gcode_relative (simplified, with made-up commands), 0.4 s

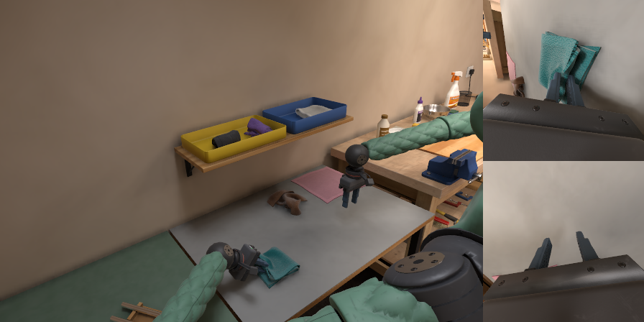R 619 -278 114, 0 7 -100, 0 100 7, 48. L 627 174 35, -4 -77 -64, 3 64 -77, 14. Camera -49 678 856, 75 -50 -43, -57 -82 -6

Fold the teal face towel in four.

T1 G91 G1 X0.1 Y0.2 Z0.0
T2 G91 G1 X-0.3 Y-3.4 Z4.7 A0.1 B0.1 C0.0 S31.6
